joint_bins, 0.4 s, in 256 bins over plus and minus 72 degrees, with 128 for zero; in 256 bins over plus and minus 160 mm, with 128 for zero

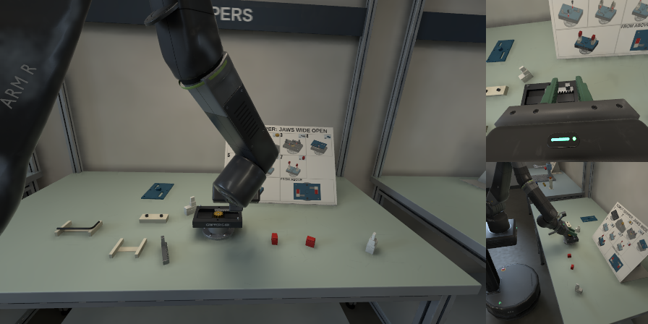R joints 41 43 95 95 36 55, 559 -258 102, 82 6 -57, 7 -100 -1, 34. Torso joints 497. Base. Camera -1 -278 396, 95 0 -32, 1 -100 4

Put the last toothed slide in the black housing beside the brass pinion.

120 124 125 132 112 142 86 128 128 128 128
